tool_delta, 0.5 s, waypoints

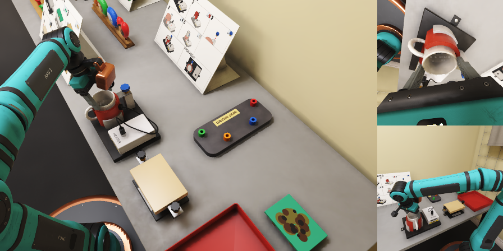R -319 741 680, 30 95 -9, 29 0 96, 80. Camera 867, -2 80 60, 100 2 0

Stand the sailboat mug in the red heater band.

R501500505500500500490
